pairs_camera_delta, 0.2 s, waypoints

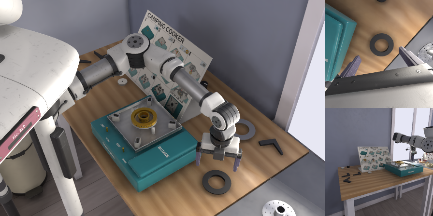R 176 183 1235, 0 71 70, 98 13 -13, 110. Base. Camera 1089, -1 -72 -70

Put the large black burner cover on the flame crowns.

position x=+7 y=+28 z=+21 rotation rx=-0.2 ry=+0.3 rz=-0.3
